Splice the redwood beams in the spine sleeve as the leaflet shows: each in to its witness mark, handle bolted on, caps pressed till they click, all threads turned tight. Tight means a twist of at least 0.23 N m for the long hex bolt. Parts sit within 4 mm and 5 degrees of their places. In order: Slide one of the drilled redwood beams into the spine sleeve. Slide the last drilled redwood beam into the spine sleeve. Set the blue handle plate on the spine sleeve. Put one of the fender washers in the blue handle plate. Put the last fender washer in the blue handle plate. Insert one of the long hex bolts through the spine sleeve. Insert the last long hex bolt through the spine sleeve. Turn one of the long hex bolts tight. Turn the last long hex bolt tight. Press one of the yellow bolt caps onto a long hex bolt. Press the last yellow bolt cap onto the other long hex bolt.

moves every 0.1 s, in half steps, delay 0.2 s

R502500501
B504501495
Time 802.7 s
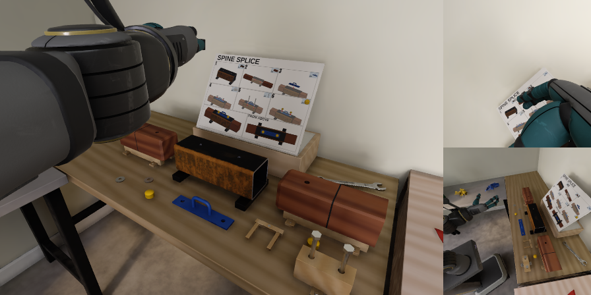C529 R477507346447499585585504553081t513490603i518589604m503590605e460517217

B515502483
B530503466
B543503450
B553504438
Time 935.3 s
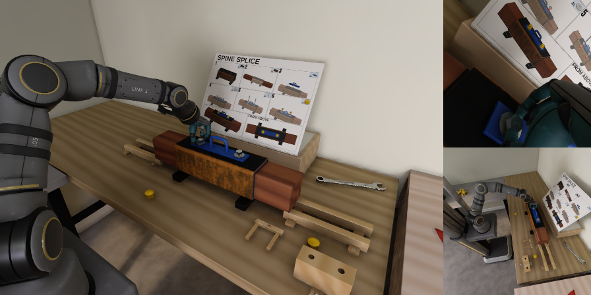C529 R481598437498600499576503565006t514526590i515550591m505537556e414530362

R500500500500626496500t502507497m500500498
R501500498500586496500t502506497i501494497m500501498
R501500498499546497500i501495498
Rt502505498
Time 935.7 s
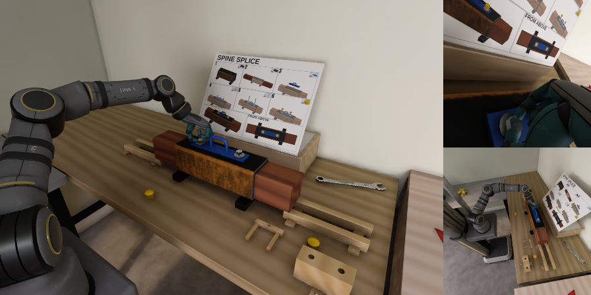C529 R480598437499600501600501496006t513525591i515550592m505537554e406548374

Ri501496498
Rt502504498
Ri500497498
R503500499497488501500t501501499i500498499
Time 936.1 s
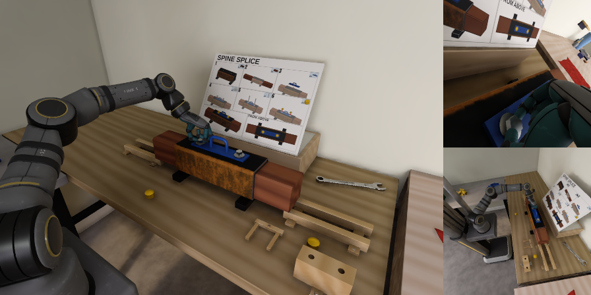C529 R480598437501600501597500476007t514525591i515550592m505538553e408552376

R503500499497470501500t499500500i500500501
R502498501497432501500t499499500i500501500
R502496501499396502500t499498500i500502500
R502494501500374500500t500497499i500502499e500396432
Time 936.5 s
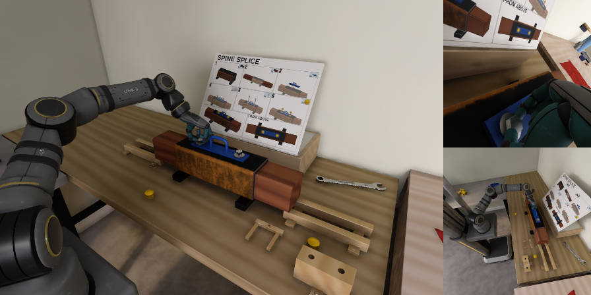C529 R480598437500600500598500481007t514525591i515551592m505538553e408551376

R502492501500370500500t500495500i500505499
R503494503500368500500t500495500i499505499m500499504
R505496504500364500500t500498500m500500505
R505494504503356499500t500501500m500500505
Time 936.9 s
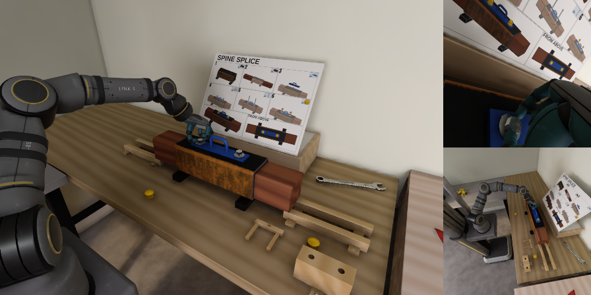C529 R480597438499600500592501540012t514522590i515554592m505538553e407537367

R504492501504352500500t501502500m500500505
R504492501504348500500m500499504e625504480
R501496503506348500500m500499504e611538511
R501500503506368502500t500501500
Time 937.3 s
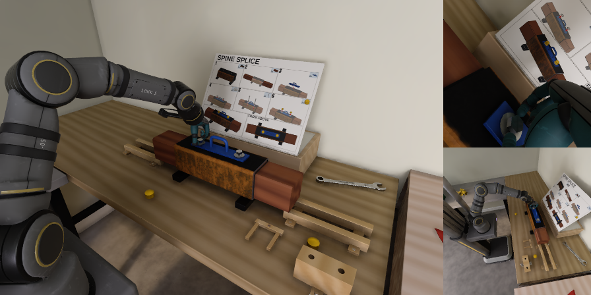C529 R481598438499600497538503592015t514520591i514558591m505538558e427525356

R502502501505412504500
R501500498503454503500
R501500498
hold
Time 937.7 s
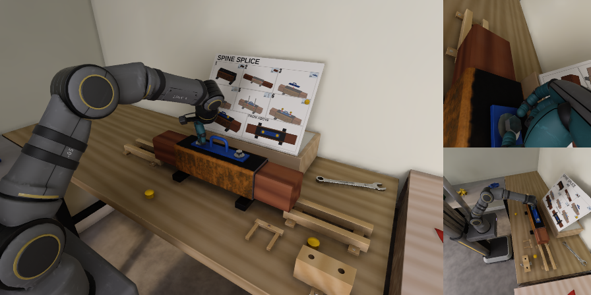C529 R481597438501600499466501594014t514521591i514558591m505536562e442531358

hold
Rt500502500i500498500
R500502500500504500500t500505500i500495500
R500502500500506500500
